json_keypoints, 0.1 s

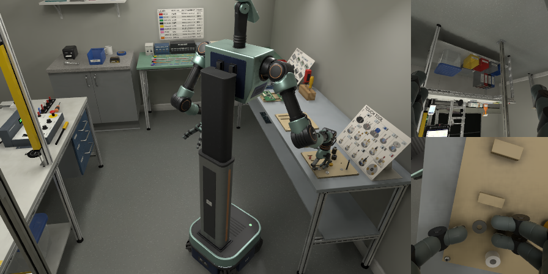R 303 -446 867, -1 0 -100, 93 -36 -1, 26, tips 0 -22 129, 12 21 131, -12 21 131. L -28 298 882, -76 10 -65, -14 -99 0, 126, tips 0 75 145, 12 -74 147, -12 -74 147. Base. Camera -1138 -912 1964, 60 59 -54, 69 -72 -1
{"right": {"points": [303.2, -445.9, 987.1, 281.2, -437.5, 867.3, 324.0, -453.9, 867.0], "thumb": [0.0, -22.2, 129.4], "index": [11.5, 20.7, 131.0], "middle": [-11.5, 20.8, 130.9]}, "left": {"points": [62.5, 285.3, 959.3, -38.4, 225.5, 882.0, -18.1, 370.2, 881.7], "thumb": [0.0, 75.1, 145.5], "index": [11.5, -74.1, 146.5], "middle": [-11.5, -74.1, 146.5]}, "base": [0.0, 0.0, 0.000]}

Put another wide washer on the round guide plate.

{"right": {"points": [303.9, -445.2, 981.0, 281.9, -436.9, 861.1, 324.9, -453.3, 860.9], "thumb": [0.0, -22.4, 129.4], "index": [11.5, 20.9, 130.9], "middle": [-11.5, 20.9, 130.8]}, "left": {"points": [62.4, 285.3, 959.3, -38.5, 225.5, 882.1, -18.2, 370.1, 881.7]}, "base": [0.0, -0.1, 0.000]}
